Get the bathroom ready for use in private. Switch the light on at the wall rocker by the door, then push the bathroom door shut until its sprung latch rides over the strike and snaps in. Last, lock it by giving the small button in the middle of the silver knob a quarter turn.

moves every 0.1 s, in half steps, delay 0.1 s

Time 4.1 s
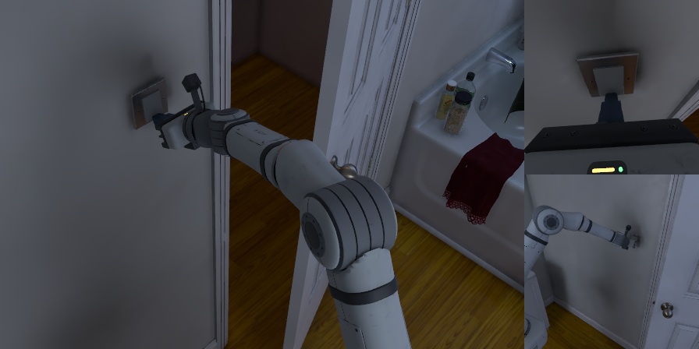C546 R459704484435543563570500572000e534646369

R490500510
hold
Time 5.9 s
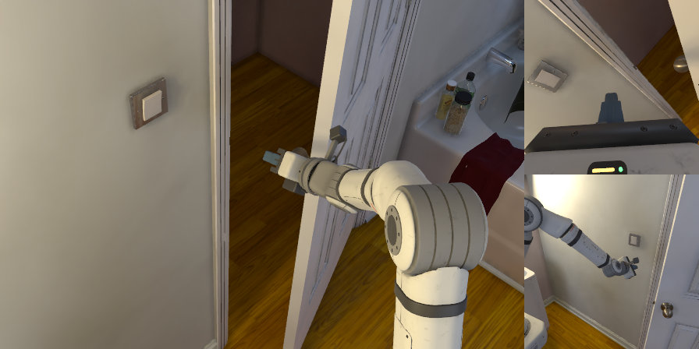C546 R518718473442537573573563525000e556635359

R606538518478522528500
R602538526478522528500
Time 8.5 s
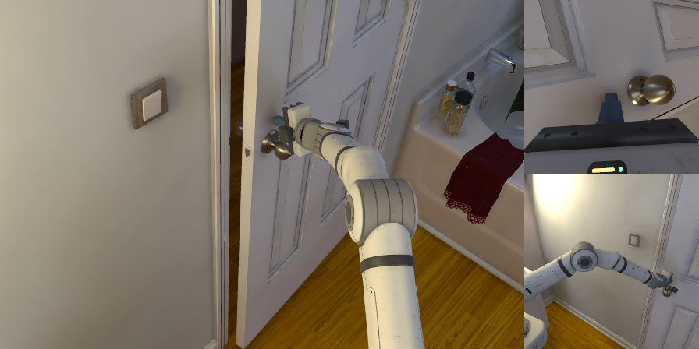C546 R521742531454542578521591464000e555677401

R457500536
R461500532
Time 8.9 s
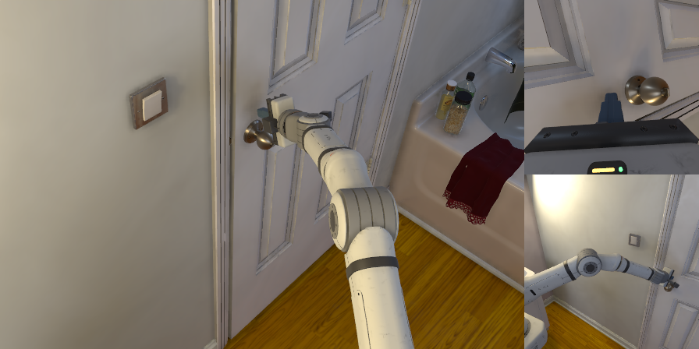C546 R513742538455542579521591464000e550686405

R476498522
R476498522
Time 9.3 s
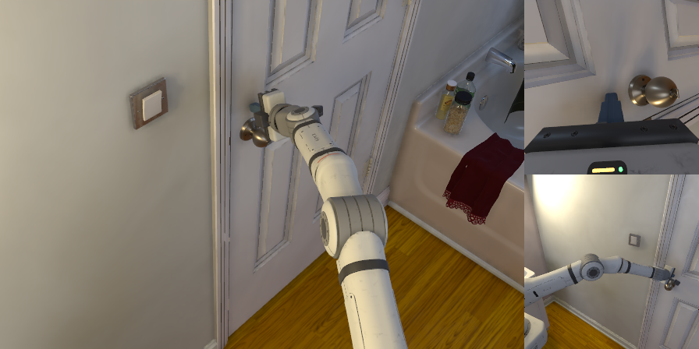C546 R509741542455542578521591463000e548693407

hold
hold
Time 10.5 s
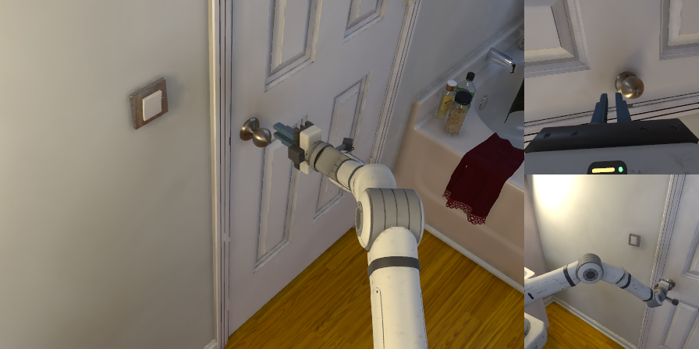C546 R524748526434512574507599490013e561687406

R501558494516486513500
R489550508
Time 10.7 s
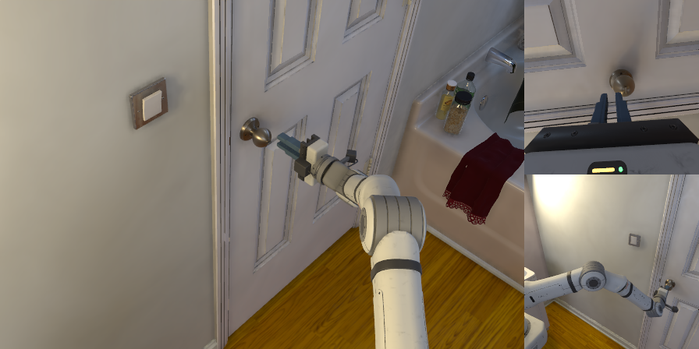C546 R525754524430502571502600498013e564694408

R478530518504498502500
R477516519
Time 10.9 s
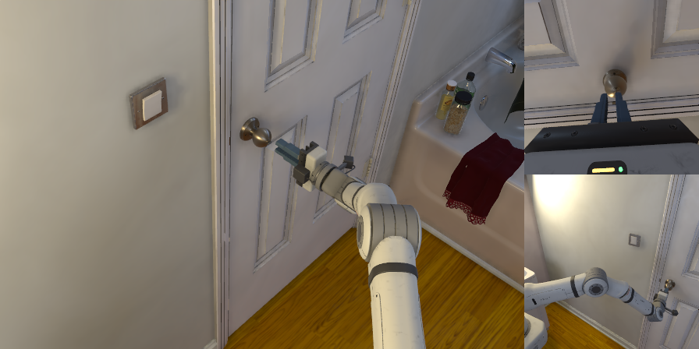C546 R524758526428500569500600500013e564701410

R479506519
R484500516
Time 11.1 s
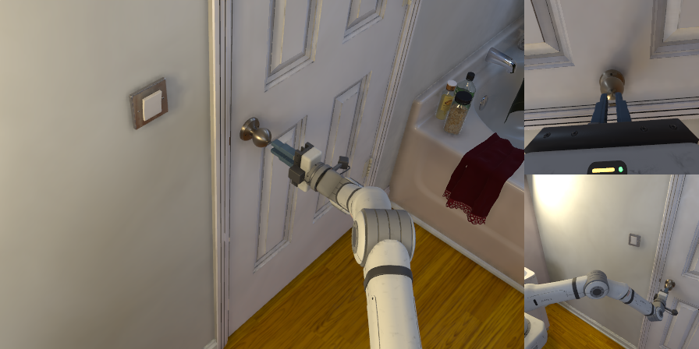C546 R522760528428499569500600501013e563706411

R488500511
R491500509500500500487
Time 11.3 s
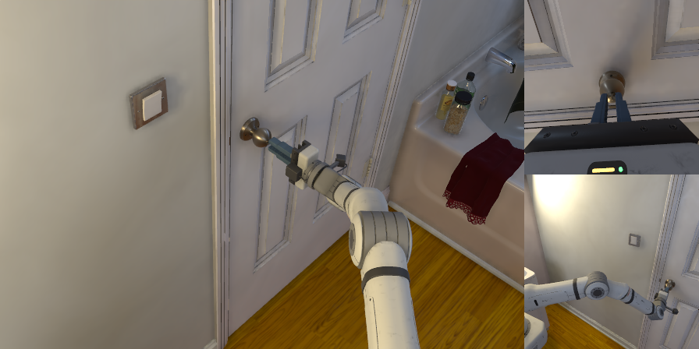C546 R520760529428499570500600501013e562708412

R495498506
R497498502502500496500
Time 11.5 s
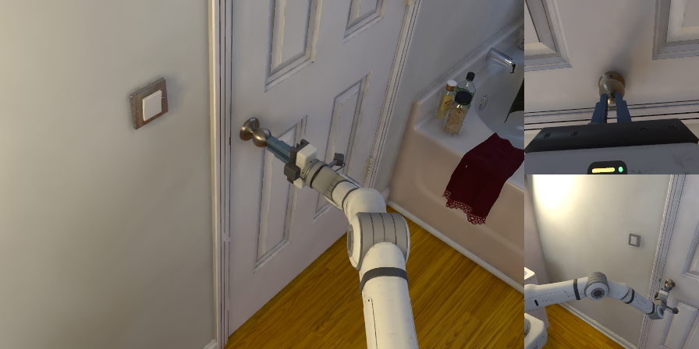C546 R519760530428499570500600501009e561709412

R498498501512500489500
R498498501522500479500
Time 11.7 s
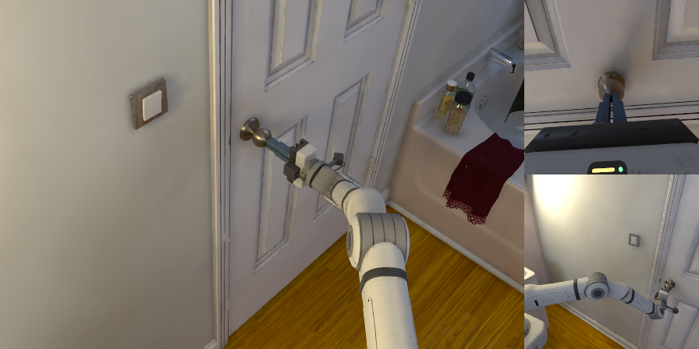C546 R519760530428500570502600502004e561709412

R498498501539500462500
R498498501557500445500
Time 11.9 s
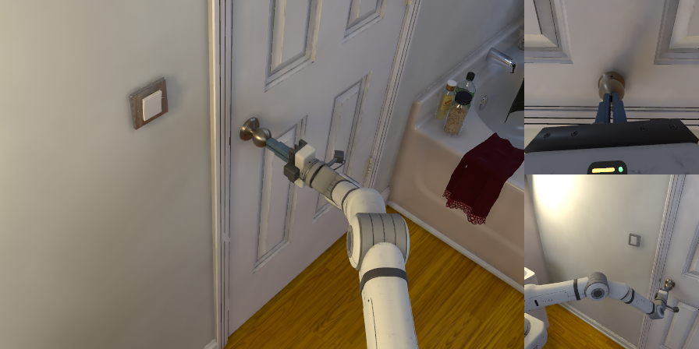C546 R519760530428500570510599511004e561709412

R498498501574500431500
R498498501582500422500
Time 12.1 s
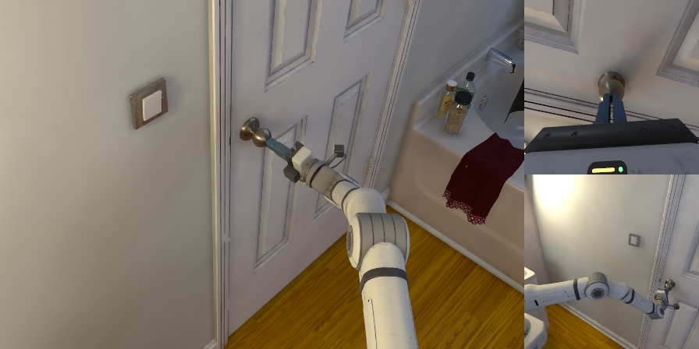C546 R519760530428500570529591531004e561709412

R498498501584500418500
R498498501584500418500
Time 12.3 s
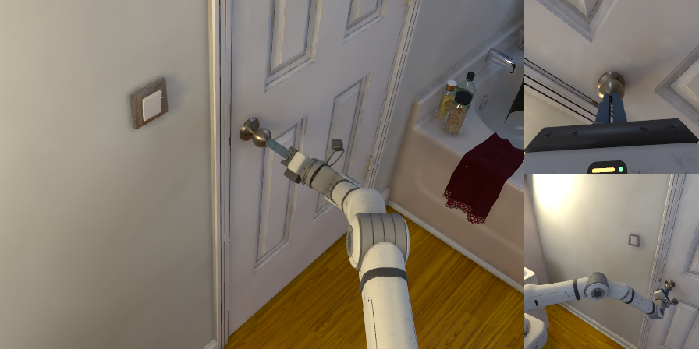C546 R519760530428500570551567553004e561709412

R498498501579500425500
R498498501569498434500
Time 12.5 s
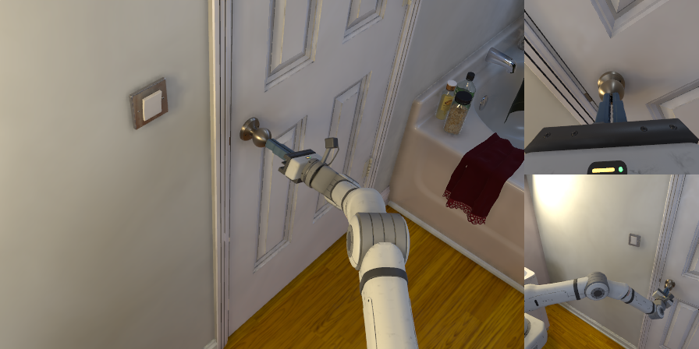C546 R519760530428500570566534568004e561709412

R498498501546498455500
R498498501524500478500
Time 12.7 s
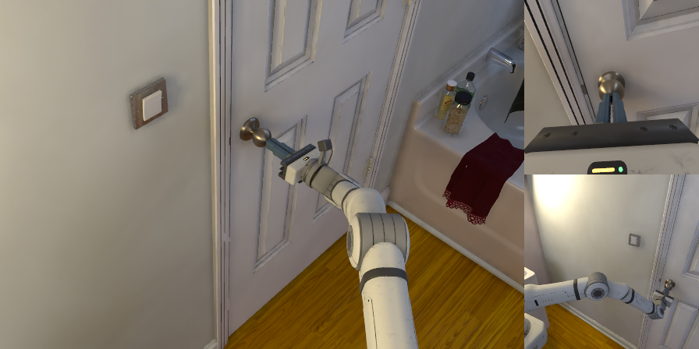C546 R519760530428500569569504572004e561709412

hold
hold
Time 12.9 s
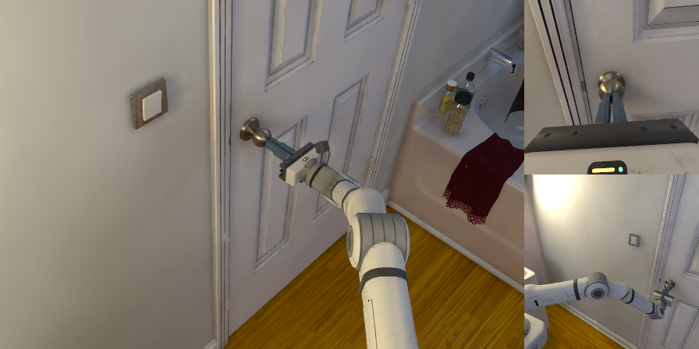C546 R519760530428500569569497572004e561709412

R500498500502500499540
R500498500500500500540
R503498498500500500540
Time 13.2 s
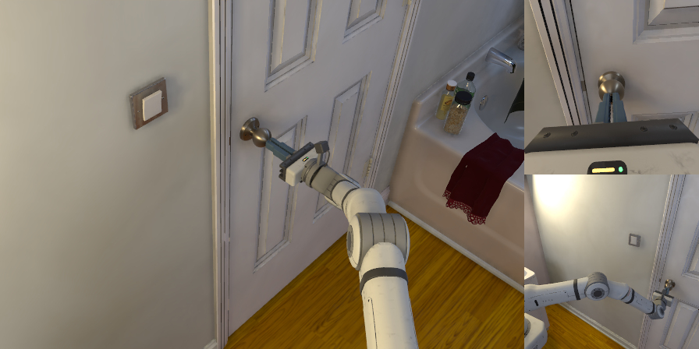C546 R519760530428500569569497572004e561709412

R510498490500500500540
R521498481502500499540
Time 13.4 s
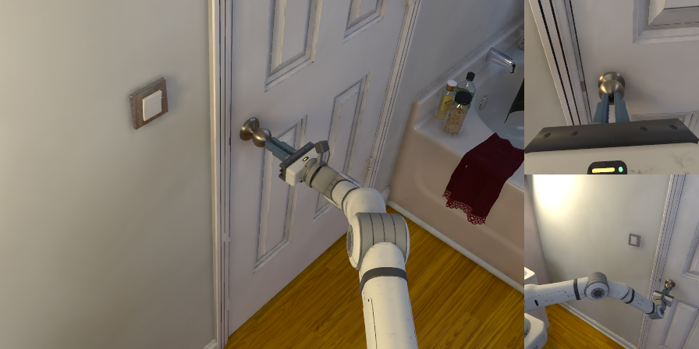C546 R519760530428500569569497572013e561709412

R536496465500500500540
R553494450500500500540
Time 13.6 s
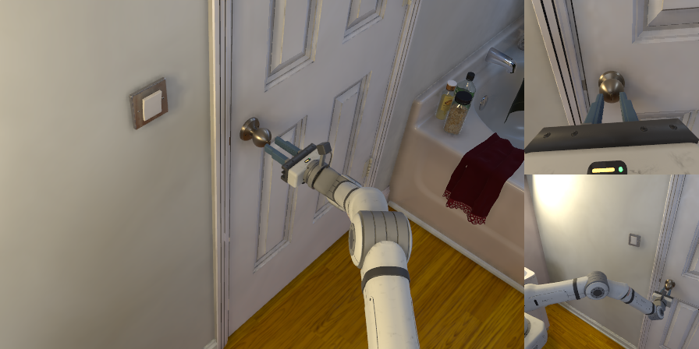C546 R521760528428500570569496572031e562707411

R563488441500500500540
R565484439500500500540
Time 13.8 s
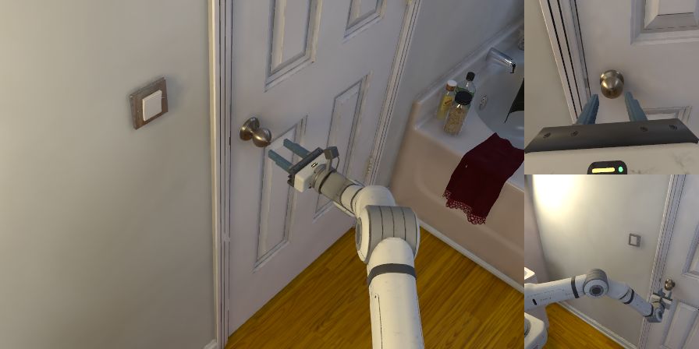C546 R526759524428500570570497572049e565702410

R553484450500500500540
R536486465500498500540
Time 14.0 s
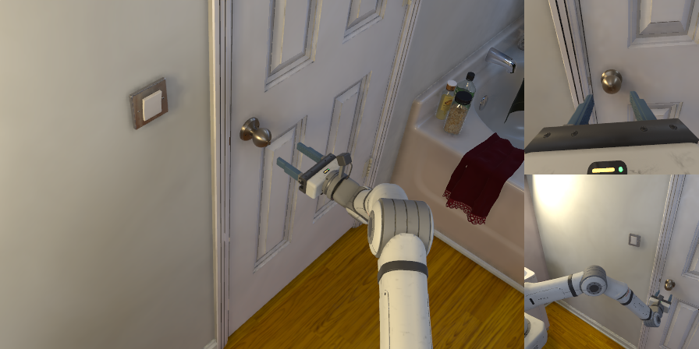C546 R532758517428500570570496572067e569695408

R517492483500498500533
hold
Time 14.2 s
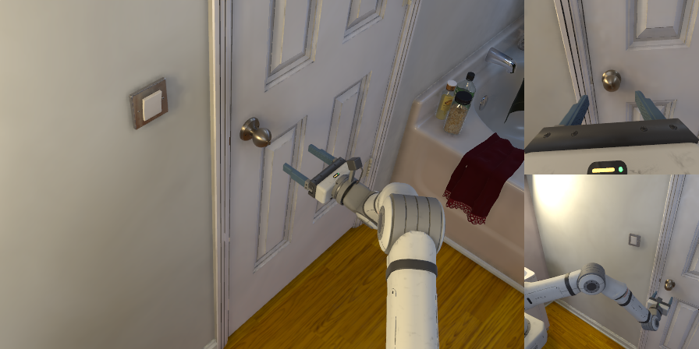C546 R536756513428500570570496572085e571692407

hold
hold
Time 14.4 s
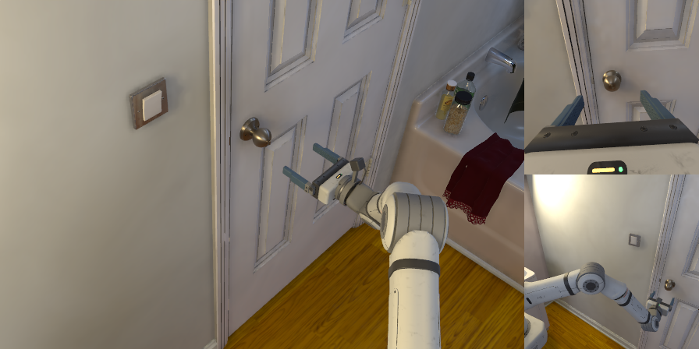C546 R537756513428500569569496572103e572691407

hold
hold
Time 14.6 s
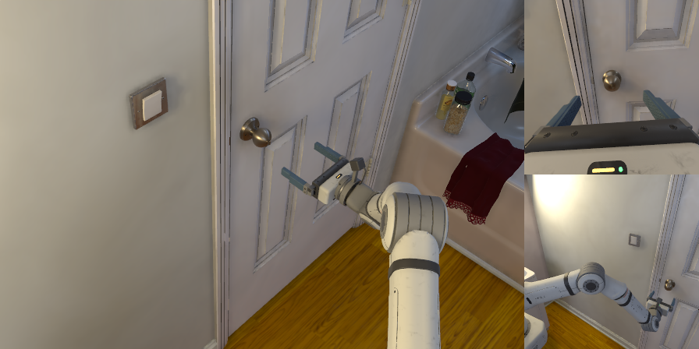C546 R537756513428500569569496572109e572691407

hold
hold
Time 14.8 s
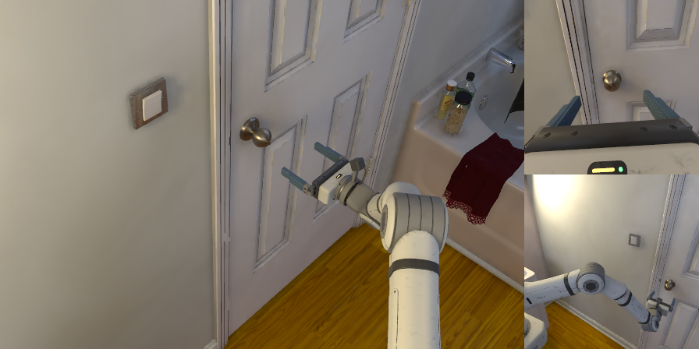C546 R537756513428500569569496572109e572691407

hold
hold
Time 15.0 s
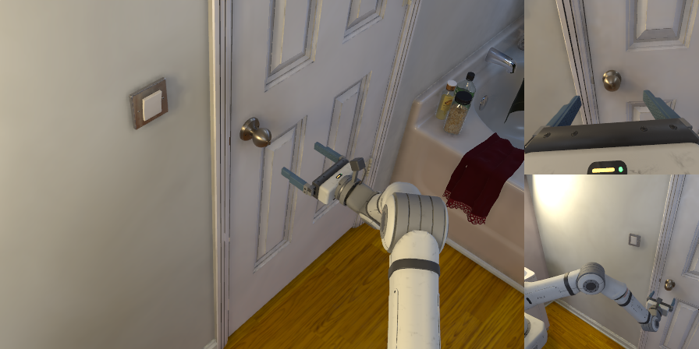C546 R537756513428500569569496572109e572691407

hold
hold
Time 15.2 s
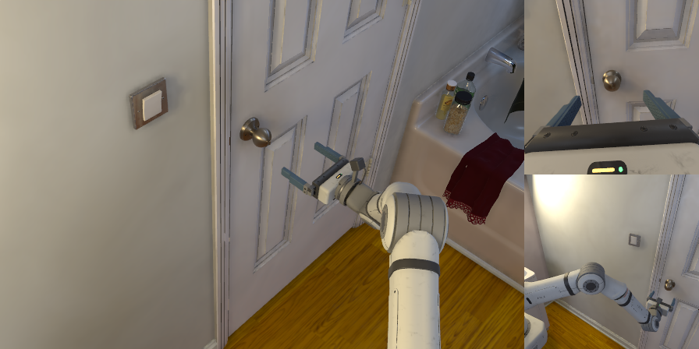C546 R537756513428500569569496572109e572691407

done
